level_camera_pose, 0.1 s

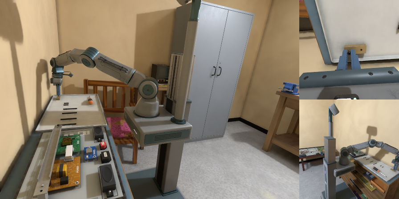R -642 375 1163, -4 100 0, 37 1 -93, 8. Base. Camera 417, 3 30 95, 100 -9 0
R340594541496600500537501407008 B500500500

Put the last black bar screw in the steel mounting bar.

R340590540496600499537501407000
